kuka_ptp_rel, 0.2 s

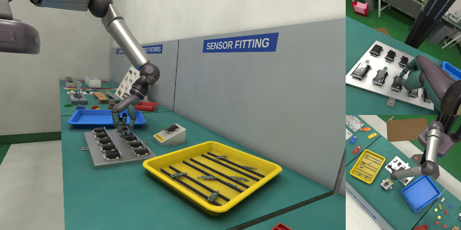R joints -29 86 -44 88 -133 -64 -22, 411 -77 848, 6 -23 -97, -99 10 -8, 0, tips 15 36 124, 16 55 125, 6 45 70, -10 40 62, -22 40 56. Torso joints 863. Base. Camera 208 -797 1096, 46 86 -23, 89 -46 7

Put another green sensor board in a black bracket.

GRIP(3.1)
SET_index({index_x 0.0, index_y 1.4, index_z 0.0})
SET_ring({ring_x 0.1, ring_y -0.5, ring_z 1.4})
SET_little({little_x -0.3, little_y 0.7, little_z 1.3})
